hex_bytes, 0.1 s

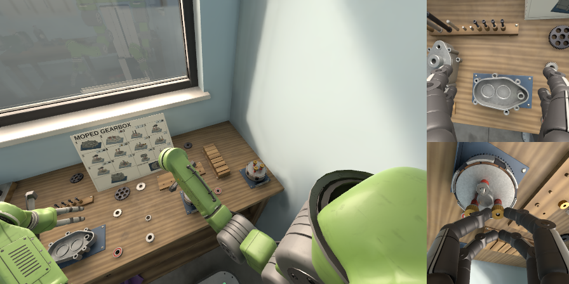R -86 668 395, 18 95 25, -79 -1 62, 14, tips 18 -14 147, 18 15 146, -18 7 143, -18 -7 143. L -553 608 197, -29 91 30, 89 15 43, 126, tips 18 74 147, 18 -74 147, -18 -74 147, -18 74 147. Base. Camera 773, 0 72 70, 100 0 0

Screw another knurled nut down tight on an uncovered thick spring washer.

8077D77FE8E27F2AA6FFF800800800800800800800800800800800800800800800800800800000800800800800800800800800800800800800800800800
